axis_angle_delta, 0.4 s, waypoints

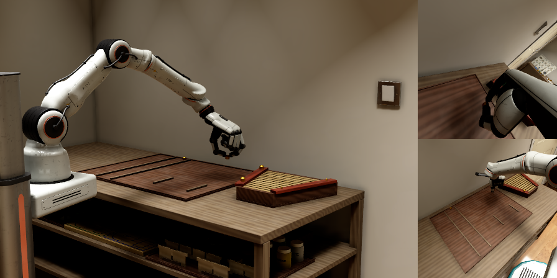R 743 -326 911, 1 0 -100, 30 -95 0, 2, tips 24 49 155, 26 81 157, 9 64 89, -15 61 80, -32 59 72. Base. Camera -1376 -1373 1414, 87 46 -18, 47 -88 0

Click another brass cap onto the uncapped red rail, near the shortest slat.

position: -9.9 -13.2 0.0; rotation: 0.00 0.04 -1.00 18.0; gripper: 0.1; thumb: 0.0 0.4 -0.2; index: 0.0 -0.5 -0.3; middle: 0.0 0.0 0.0; ring: 0.0 0.0 0.0; little: 0.1 0.0 0.0
base: 0.0 0.0 0.0
